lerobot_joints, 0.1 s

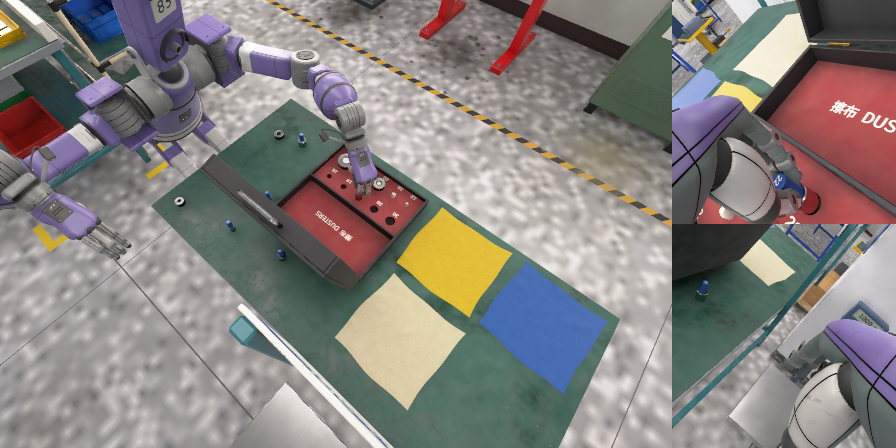R joints 141 86 -61 102 -84 96 -172, 440 -420 242, 0 0 -100, 98 18 0, 96, tips 15 -12 123, 21 106 124, 4 106 125, -13 107 122. L joints 127 27 -79 54 82 -62 2, 744 152 78, 2 0 -100, -91 42 -2, 5, tips 15 -36 124, 24 -56 125, 6 -57 125, -10 -43 56. Torso joints 264. Base. Camera 1053 -302 919, -30 33 -89, 75 66 -1
{"right_j1.pos": 141.5, "right_j2.pos": 86.0, "right_j3.pos": -61.1, "right_j4.pos": 102.0, "right_j5.pos": -83.9, "right_j6.pos": 96.0, "right_j7.pos": -171.7, "right_grip.pos": 100, "right_thumb_x.pos": 14.9, "right_thumb_y.pos": -12.1, "right_thumb_z.pos": 123.0, "right_index_x.pos": 21.1, "right_index_y.pos": 105.7, "right_index_z.pos": 124.2, "right_middle_x.pos": 3.9, "right_middle_y.pos": 106.3, "right_middle_z.pos": 125.3, "right_ring_x.pos": -12.5, "right_ring_y.pos": 106.7, "right_ring_z.pos": 121.6, "left_j1.pos": 127.3, "left_j2.pos": 27.4, "left_j3.pos": -78.6, "left_j4.pos": 54.5, "left_j5.pos": 82.2, "left_j6.pos": -61.9, "left_j7.pos": 2.1, "left_grip.pos": 5, "left_thumb_x.pos": 15.3, "left_thumb_y.pos": -36.2, "left_thumb_z.pos": 124.2, "left_index_x.pos": 24.4, "left_index_y.pos": -55.5, "left_index_z.pos": 125.1, "left_middle_x.pos": 6.0, "left_middle_y.pos": -57.3, "left_middle_z.pos": 125.3, "left_ring_x.pos": -9.9, "left_ring_y.pos": -43.2, "left_ring_z.pos": 55.9, "t1.pos": 264.1, "forward.pos": 0.0, "left.pos": 0.0, "turn_left.pos": 0.0}

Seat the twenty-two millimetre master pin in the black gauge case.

{"right_j1.pos": 141.5, "right_j2.pos": 86.0, "right_j3.pos": -61.1, "right_j4.pos": 102.0, "right_j5.pos": -83.9, "right_j6.pos": 96.0, "right_j7.pos": -171.7, "right_grip.pos": 100, "right_thumb_x.pos": 14.9, "right_thumb_y.pos": -12.0, "right_thumb_z.pos": 123.1, "right_index_x.pos": 21.1, "right_index_y.pos": 105.6, "right_index_z.pos": 124.3, "right_middle_x.pos": 3.9, "right_middle_y.pos": 106.3, "right_middle_z.pos": 125.3, "right_ring_x.pos": -12.6, "right_ring_y.pos": 106.7, "right_ring_z.pos": 121.6, "left_j1.pos": 127.0, "left_j2.pos": 27.5, "left_j3.pos": -78.6, "left_j4.pos": 54.7, "left_j5.pos": 82.0, "left_j6.pos": -61.6, "left_j7.pos": 2.3, "left_grip.pos": 0, "left_thumb_x.pos": 16.5, "left_thumb_y.pos": -52.3, "left_thumb_z.pos": 119.0, "left_index_x.pos": 22.2, "left_index_y.pos": -47.1, "left_index_z.pos": 121.7, "left_middle_x.pos": 5.5, "left_middle_y.pos": -48.0, "left_middle_z.pos": 121.0, "left_ring_x.pos": -9.9, "left_ring_y.pos": -43.2, "left_ring_z.pos": 55.9, "t1.pos": 264.1, "forward.pos": -0.2, "left.pos": 0.0, "turn_left.pos": 0.0}
